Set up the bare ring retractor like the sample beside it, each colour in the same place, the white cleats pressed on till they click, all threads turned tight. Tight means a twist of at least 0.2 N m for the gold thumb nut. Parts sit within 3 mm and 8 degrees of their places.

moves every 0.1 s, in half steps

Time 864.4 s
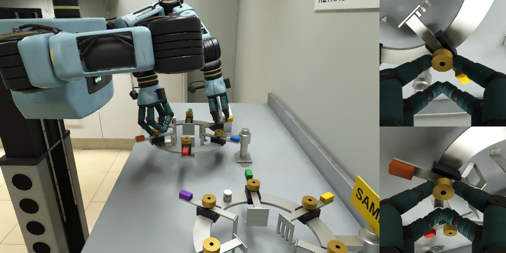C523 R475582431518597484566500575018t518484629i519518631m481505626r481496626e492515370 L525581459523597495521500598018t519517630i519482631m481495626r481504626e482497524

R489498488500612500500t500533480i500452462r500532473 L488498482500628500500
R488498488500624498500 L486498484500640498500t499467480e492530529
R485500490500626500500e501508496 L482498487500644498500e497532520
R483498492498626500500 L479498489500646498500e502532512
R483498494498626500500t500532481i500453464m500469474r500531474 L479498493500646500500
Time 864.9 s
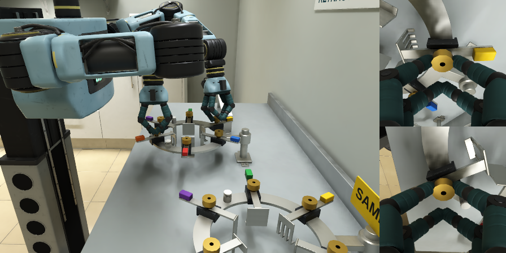C523 R473582430500597477600500497017t519484629i519518631m481505626r481495626e492517370 L523581456508597477594500534018t518517630i519483631m481495626r481504626e480504530

R482498498498626500500 L478498497500646500500
R482500499500626500500 L480498501500646500500
R484500502500626502500 L479498503500646498500
R483500504500626502500 L483498508500644500500e522516471
R485498508500626502500 L484498510500644500500e523510465
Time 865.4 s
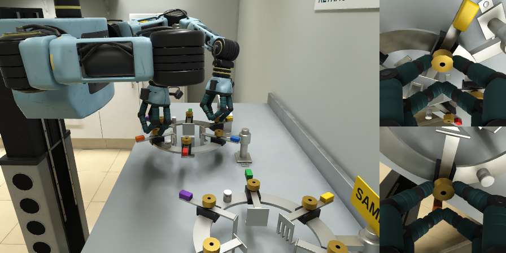C523 R470582432481597487557500418017t519484629i519518631m481505626r481495626e492519364 L519581456483597483573500431018t518517630i519483631m481495626r481504626e484510526

R487498508500626500500 L488498512500644500500e524508461
R488500511500628502500 L490498515500646498500e521506463
R490500511500626502500 L496498516500644498500
R494498513500626502500 L498498516500644500500
R496498512500626502500 L504498515500644500500
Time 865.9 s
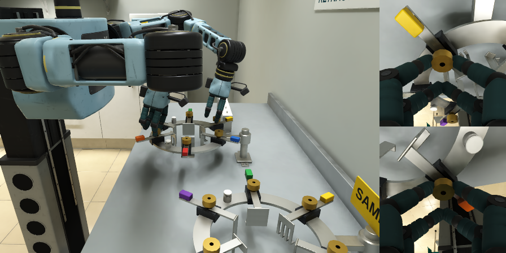C523 R470582435478597508467500406017t519484629i519518631m481505626r481495626e491519356 L517582460477597507472500404018t518517630i519483631m481495626r481504626e489511519

R498500512502626502500 L506498513500644500500
R501500510502626500500 L511498512500644500500i500548461e506494483
R503500510502626500500 L511498508500644500500e501490494
R505498509502626502500 L514498504500646500500e498488500
R507500507502626502500 L516498502500646500500e495492509
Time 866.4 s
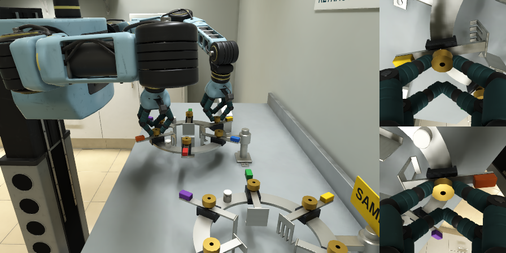C523 R472582437494597523404501471017t519484630i519517631m481505626r481495626e489516351 L520582463495597524402500481018t518517630i519483631m481495626r481504626e489510517

R509500505502626502500 L514498498500644500500e492494515
R510500503502626500500t499525488i501462476m500475482r500525482 L515498494500644500500t500474487i500540474m500526481r500474481e489496523
R510500499502626500500t500509497i500485494m500491495r500509495 L514498490498644500500t500491497i500516494m500510495r500490495e483498532
R510500499502620500500t500499500i500501500m500501500r500499500 L510498487498636500500t500501500i500499500m500499500r500501500e484500530
R506500499500586500500t500497500i500503500m500503500r500497500 L505500491500596500500t500503500i500497500m500497500r500503500
